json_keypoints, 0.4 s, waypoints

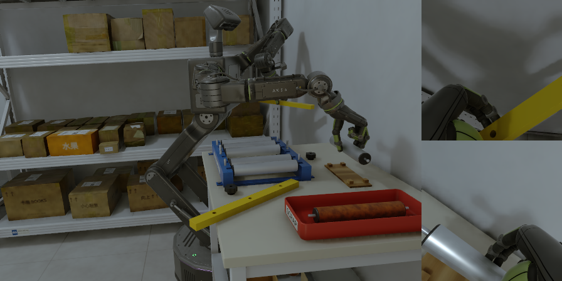R 562 -428 92, 1 -1 -100, 93 37 0, 29, tips 15 24 124, 23 69 125, 6 69 125, -9 40 59, -21 40 54. L 300 110 149, 0 -1 -100, -54 -84 1, 23, tips 16 -28 124, 24 -66 126, 7 -66 125, -10 -43 56, -22 -42 51. Base. Camera 468 -1407 380, -32 91 -27, 95 32 -5
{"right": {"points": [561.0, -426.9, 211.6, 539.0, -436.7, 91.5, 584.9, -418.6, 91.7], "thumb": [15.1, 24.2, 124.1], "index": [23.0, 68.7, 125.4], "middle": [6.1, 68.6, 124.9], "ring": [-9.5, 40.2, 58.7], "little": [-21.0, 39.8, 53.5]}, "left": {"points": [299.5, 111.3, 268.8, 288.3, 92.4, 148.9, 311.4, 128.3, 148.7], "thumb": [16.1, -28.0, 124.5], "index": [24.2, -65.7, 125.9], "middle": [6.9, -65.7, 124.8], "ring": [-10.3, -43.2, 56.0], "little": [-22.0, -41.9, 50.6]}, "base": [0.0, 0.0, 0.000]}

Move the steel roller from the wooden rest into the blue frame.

{"right": {"points": [561.2, -427.0, 245.7, 545.8, -434.2, 125.7, 577.9, -421.5, 125.8], "thumb": [19.0, 58.1, 111.1], "index": [21.0, 50.4, 119.9], "middle": [5.5, 52.4, 118.7], "ring": [-10.5, 41.7, 56.8], "little": [-21.2, 41.3, 50.8]}, "left": {"points": [299.6, 111.2, 269.4, 292.3, 98.4, 149.5, 307.5, 122.0, 149.3], "thumb": [18.3, -48.1, 118.4], "index": [22.2, -53.7, 121.9], "middle": [5.8, -57.7, 121.8], "ring": [-10.4, -43.4, 55.9], "little": [-21.6, -41.9, 50.5]}, "base": [0.0, 0.1, 0.000]}
